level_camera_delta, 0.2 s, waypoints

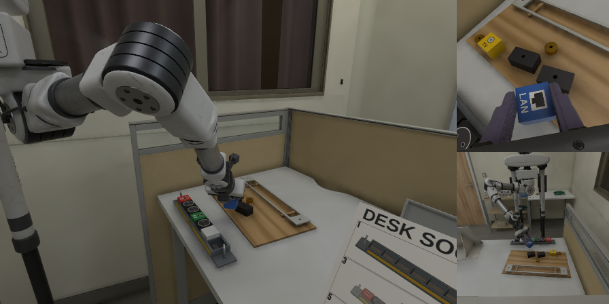R 5 384 753, 16 66 73, 97 1 -23, 41. Base. Camera 480, 0 29 96, 100 1 0

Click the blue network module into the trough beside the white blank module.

R491499467500481500490 B500500500
